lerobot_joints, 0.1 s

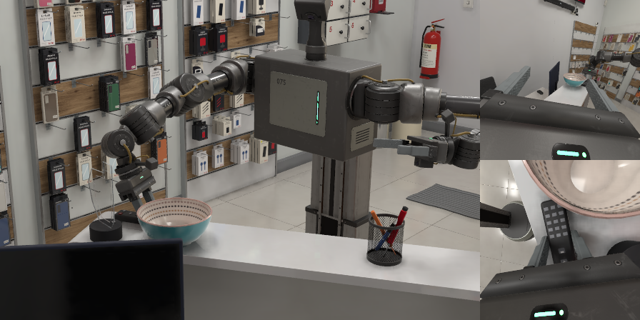R joints 96 -10 -145 23 -34 75 -129, 693 -25 1117, -16 40 -91, 93 37 0, 43. L joints 88 122 -102 131 16 24 -104, 375 474 1346, 85 -51 14, -49 -86 -15, 110. Torso joints 874. Camera 1859 1368 1875, -70 -65 -32, -68 73 0
{"right_j1.pos": 96.0, "right_j2.pos": -10.4, "right_j3.pos": -145.2, "right_j4.pos": 23.2, "right_j5.pos": -33.7, "right_j6.pos": 74.5, "right_j7.pos": -129.1, "right_grip.pos": 39, "left_j1.pos": 87.6, "left_j2.pos": 122.3, "left_j3.pos": -101.7, "left_j4.pos": 131.0, "left_j5.pos": 16.3, "left_j6.pos": 24.1, "left_j7.pos": -104.1, "left_grip.pos": 100, "t1.pos": 874.2}

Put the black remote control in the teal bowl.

{"right_j1.pos": 97.2, "right_j2.pos": -9.4, "right_j3.pos": -143.6, "right_j4.pos": 25.7, "right_j5.pos": -35.8, "right_j6.pos": 72.9, "right_j7.pos": -130.9, "right_grip.pos": 31, "left_j1.pos": 87.6, "left_j2.pos": 122.3, "left_j3.pos": -101.8, "left_j4.pos": 131.0, "left_j5.pos": 16.3, "left_j6.pos": 24.1, "left_j7.pos": -104.2, "left_grip.pos": 100, "t1.pos": 874.4}
